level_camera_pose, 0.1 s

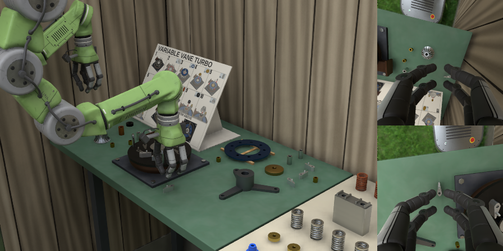R -73 709 1323, -1 100 0, -56 -1 83, 13, tips 18 -14 147, 18 14 147, -18 15 147, -18 -15 147. L -366 587 1722, 0 100 0, -77 0 64, 13, tips 18 14 147, 18 -15 147, -18 -14 146, -18 14 147. Base. Camera 773, -1 40 92, 100 3 0
R482677581499600500444499583013t500500500i500500500m500500500r500500500 L409647681500600500423500564013t500500500i500500500m500500500r500500500 B500500500

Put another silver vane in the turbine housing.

R482681580500600500443500583013t500499500 L408647680
